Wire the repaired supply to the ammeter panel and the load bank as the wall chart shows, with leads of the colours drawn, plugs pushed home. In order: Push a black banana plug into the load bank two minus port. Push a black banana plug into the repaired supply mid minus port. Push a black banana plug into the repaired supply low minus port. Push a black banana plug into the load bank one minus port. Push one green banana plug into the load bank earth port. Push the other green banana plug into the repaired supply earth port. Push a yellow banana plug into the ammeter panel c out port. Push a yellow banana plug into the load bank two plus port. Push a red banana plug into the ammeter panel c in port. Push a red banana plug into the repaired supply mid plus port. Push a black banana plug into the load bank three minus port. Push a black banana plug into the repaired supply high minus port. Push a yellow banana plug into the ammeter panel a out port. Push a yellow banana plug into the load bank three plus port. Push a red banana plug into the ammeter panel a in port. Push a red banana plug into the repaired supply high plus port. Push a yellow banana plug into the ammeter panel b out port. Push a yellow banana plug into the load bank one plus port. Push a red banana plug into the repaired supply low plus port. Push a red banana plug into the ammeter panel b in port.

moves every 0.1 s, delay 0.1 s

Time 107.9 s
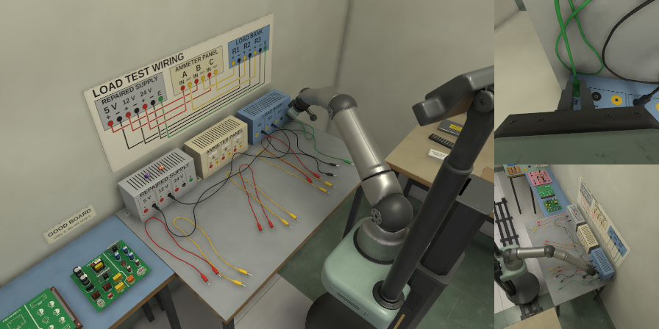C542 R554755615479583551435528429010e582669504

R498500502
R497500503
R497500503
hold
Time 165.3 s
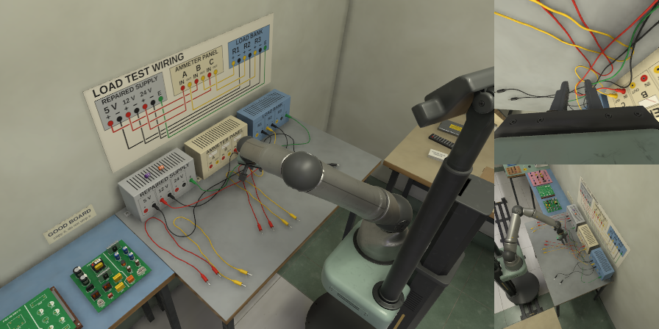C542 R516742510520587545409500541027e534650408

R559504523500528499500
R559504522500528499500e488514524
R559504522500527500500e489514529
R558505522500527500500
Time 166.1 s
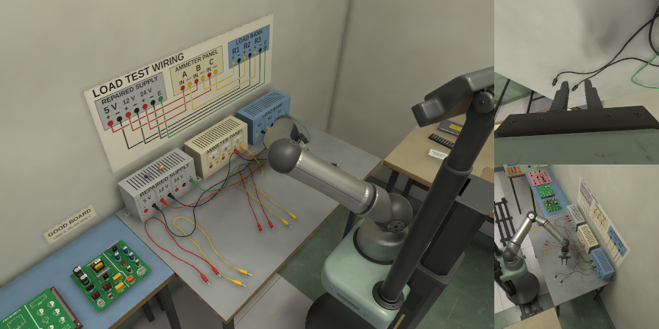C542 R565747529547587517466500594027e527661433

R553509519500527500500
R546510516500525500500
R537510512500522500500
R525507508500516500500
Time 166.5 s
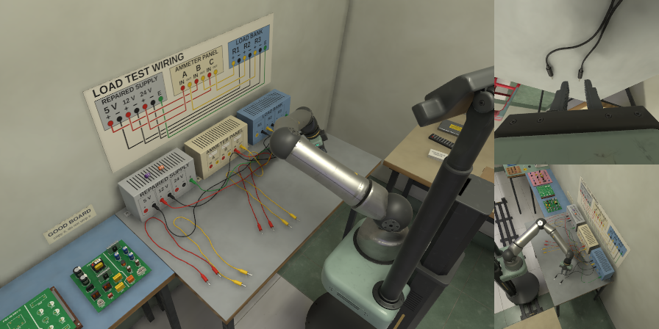C542 R587751537550587497506500600027e530668456

R515505505500510500500
R507503502
R502501501
R501499500501500500500
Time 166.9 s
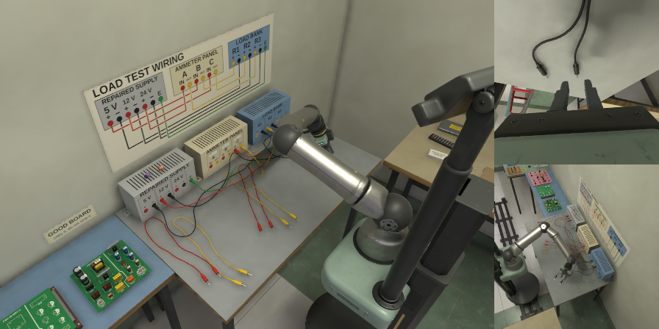C542 R593753539549587490519501598027e533672465

hold
R500500500
R501505500
R503511499
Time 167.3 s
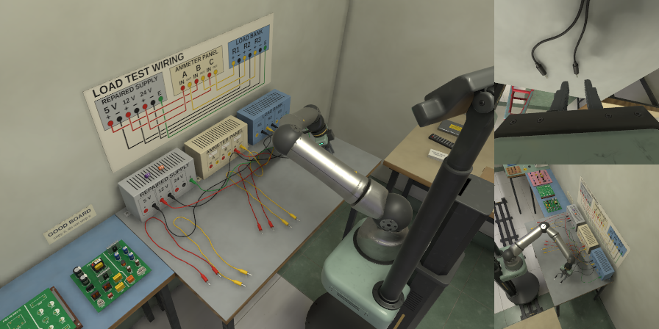C542 R593753539549587491519500598027e533672465

R506519499500499500500e497512504
R508526499
R507525499500499500500
R505518499
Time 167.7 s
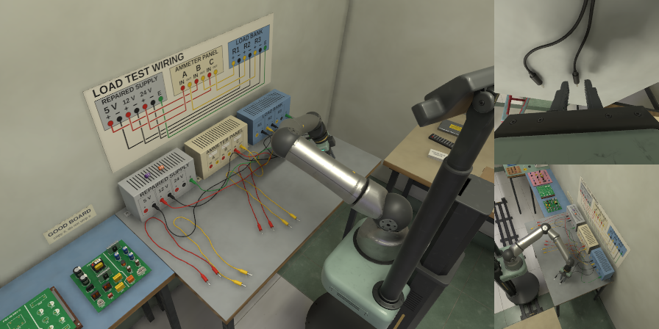C542 R596762539549587491518500598027e532676467

R503509499
hold
hold
hold
R500500500500500500474
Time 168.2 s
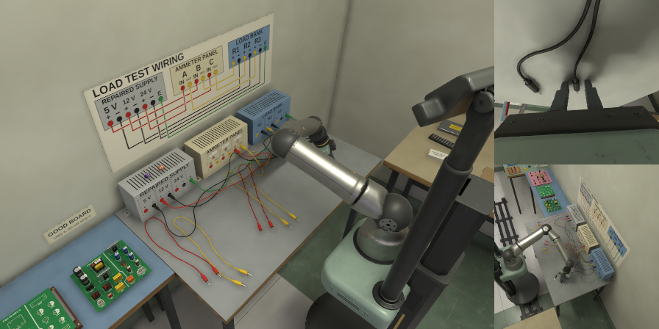C542 R597766538549587492517500598027e532679468

hold
hold
hold
R500499500
R500495500500499500500
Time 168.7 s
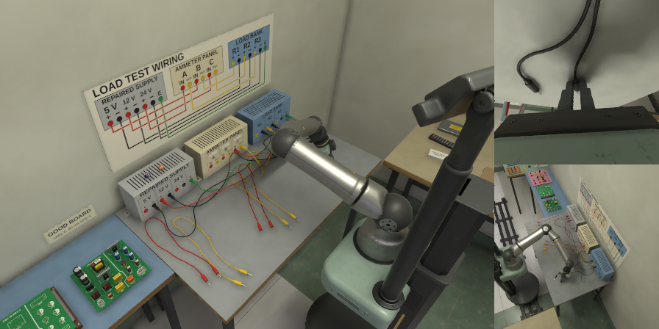C542 R597766538549587492517500598011e532678468

R499488502500496500500
R498480506499490500500
R496473512499481500500
R492468522499471500500
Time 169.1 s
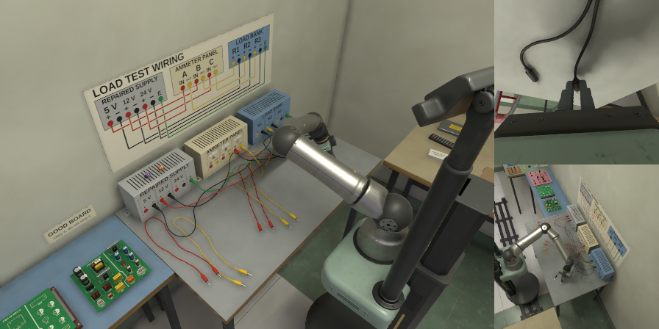C542 R596757541550587499501501600011e533672465

R488468531499464499500
R484473539500460499500
R479480543500458500500
R476486545499457500500
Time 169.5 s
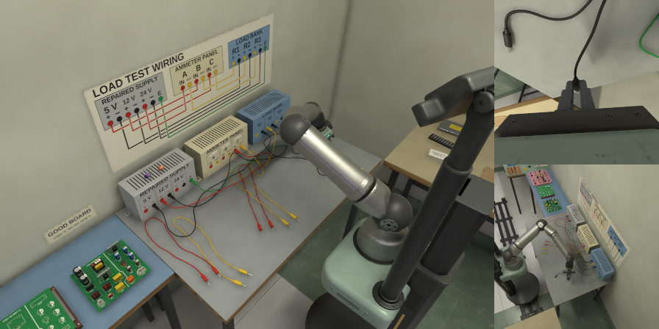C542 R590746555545587523451502587011e538661462

R474491546499457499500
R473496546499457500500
R471501545499457500500
R470504543500457500500
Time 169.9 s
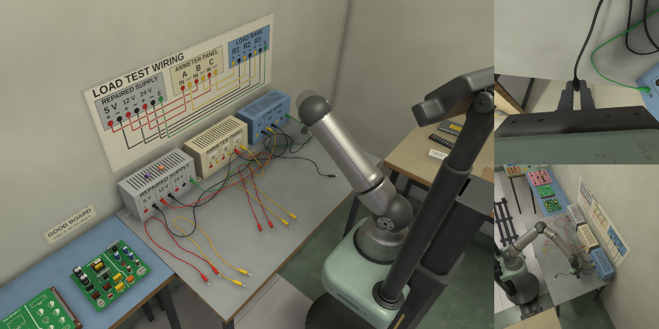C542 R578743575523587544408505539011e552649469

R468506542500457500500
R468508540500457500500
R468512538500457500500e550515540
R468515535501459500500
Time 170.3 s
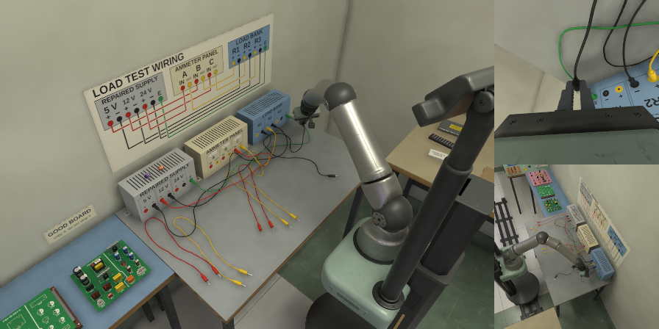C542 R562747595490587548406507467011e578649489

R470516531501463501500
R476516524500471501500
R483514516500480501500
R488511509500489501500
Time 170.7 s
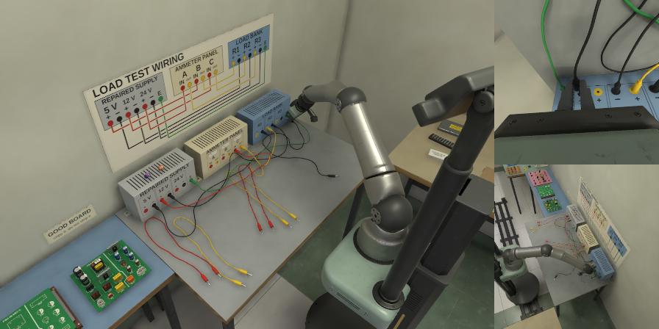C542 R551753606470587539430508429011e589663503

R494507505
R497504502
hold
hold
